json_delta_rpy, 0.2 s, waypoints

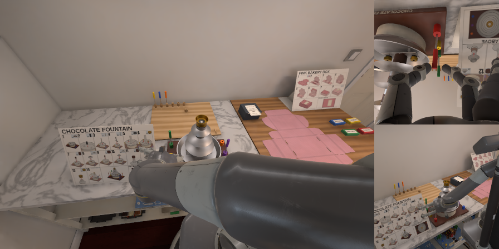R 361 263 165, 69 0 -72, 1 100 1, 25, tips 0 -25 176, 30 124 157, 0 23 178, -30 125 157. Base. Camera 21 160 722, 70 3 -71, 4 -100 0

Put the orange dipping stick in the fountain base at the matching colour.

{"arm": {"position": {"x": 0.0, "y": 0.1, "z": 23.8}, "rotation": {"roll": 0.0, "pitch": 0.1, "yaw": 0.0}, "thumb": {"thumb_x": 0.0, "thumb_y": 0.1, "thumb_z": 0.0}, "index": {"index_x": 0.0, "index_y": 0.2, "index_z": 0.5}, "middle": {"middle_x": 0.0, "middle_y": 0.1, "middle_z": -0.1}, "ring": {"ring_x": 0.0, "ring_y": -0.4, "ring_z": 0.3}}}
